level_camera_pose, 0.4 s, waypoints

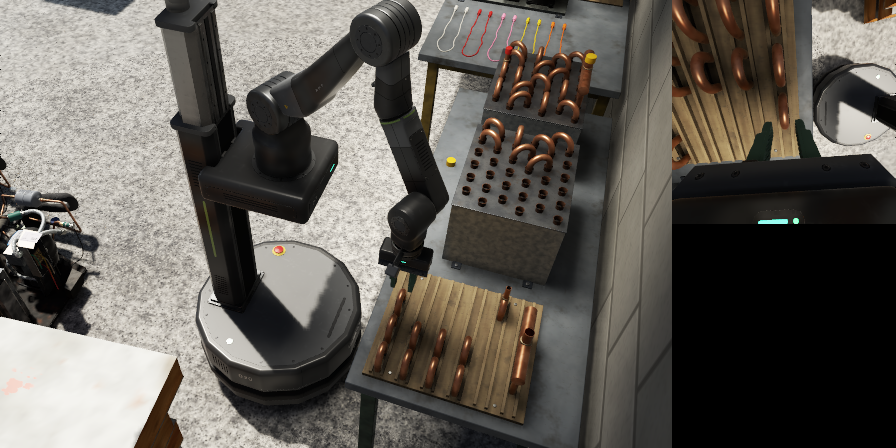R 152 1162 893, 0 100 0, -94 0 35, 30. Base. Camera 1254, 0 73 68, 100 0 0
R538790473500600500406500535030 B500500500

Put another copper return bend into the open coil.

R538804474500600500406500534030
